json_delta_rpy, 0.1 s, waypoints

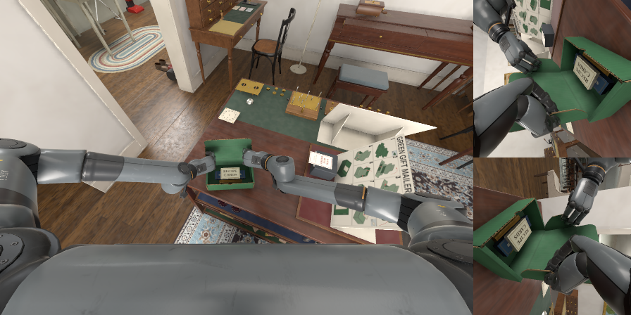R 527 -69 976, 70 -6 -71, 11 99 3, 0, tips 17 34 123, 23 47 122, 6 51 124, -13 55 119. L 515 135 975, 80 12 -58, -18 98 -3, 0, tips 17 -34 122, 24 -47 122, 6 -49 124, -13 -51 120. Base. Head 0 58. Camera 118 0 1628, 53 0 -85, 0 -100 0

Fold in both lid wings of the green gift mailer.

{"right": {"position": {"x": -10.0, "y": 5.0, "z": -5.0}, "rotation": {"roll": 1.8, "pitch": -6.4, "yaw": -6.1}, "thumb": {"thumb_x": 3.1, "thumb_y": 22.1, "thumb_z": -9.3}, "index": {"index_x": -0.9, "index_y": -9.0, "index_z": -4.5}, "middle": {"middle_x": 0.0, "middle_y": -10.9, "middle_z": -6.0}, "ring": {"ring_x": -0.2, "ring_y": -1.1, "ring_z": -0.9}}, "left": {"position": {"x": -5.0, "y": -5.0, "z": -10.0}, "rotation": {"roll": -1.3, "pitch": -5.9, "yaw": 6.1}, "thumb": {"thumb_x": 3.1, "thumb_y": -22.4, "thumb_z": -8.5}, "index": {"index_x": -0.9, "index_y": 9.5, "index_z": -4.6}, "middle": {"middle_x": 0.0, "middle_y": 8.6, "middle_z": -4.8}, "ring": {"ring_x": -0.2, "ring_y": 2.3, "ring_z": -1.2}}, "base": {"forward": 0.1, "left": -0.1, "turn_left": 0.0}, "head": {"pan": -0.1, "tilt": 0.0}}
